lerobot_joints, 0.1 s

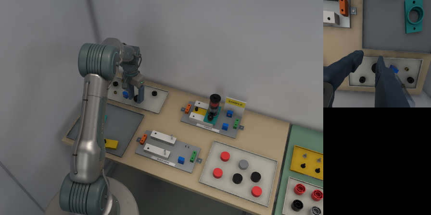R joints -23 44 91 1 51 24, 561 234 102, -10 -3 -99, 2 100 -3, 36. Torso joints 249. Base. Camera -148 -421 1261, 50 35 -79, 55 -84 -2
{"j1.pos": -23.4, "j2.pos": 44.1, "j3.pos": 91.1, "j4.pos": 1.3, "j5.pos": 50.7, "j6.pos": 24.0, "grip.pos": 40, "t1.pos": 249.3, "forward.pos": 0.0, "left.pos": 0.0, "turn_left.pos": 0.0}

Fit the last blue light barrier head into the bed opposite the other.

{"j1.pos": -27.5, "j2.pos": 48.5, "j3.pos": 83.4, "j4.pos": 1.0, "j5.pos": 50.5, "j6.pos": 30.1, "grip.pos": 40, "t1.pos": 249.3, "forward.pos": 0.2, "left.pos": 0.1, "turn_left.pos": 0.0}
